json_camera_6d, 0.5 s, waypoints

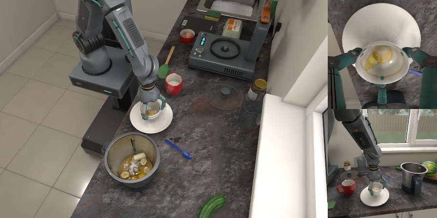R -62 1 1039, 2 63 78, 65 58 -49, 83, tips 0 -51 146, 44 24 146, -41 23 146. Camera 916, 0 -58 -81
{"arm": {"position": [-0.062, 0.001, 1.039], "rotation": [0.758, -0.517, 0.398, 0.652, 0.581, -0.487], "gripper": 0.083, "thumb": [0.000, -0.051, 0.146], "index": [0.044, 0.024, 0.146], "middle": [-0.041, 0.023, 0.146]}}

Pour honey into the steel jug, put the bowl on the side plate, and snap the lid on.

{"arm": {"position": [-0.062, 0.002, 1.038], "rotation": [0.758, -0.517, 0.398, 0.652, 0.581, -0.487], "gripper": 0.068, "thumb": [0.000, -0.044, 0.146], "index": [0.030, 0.019, 0.144], "middle": [-0.027, 0.017, 0.144]}}
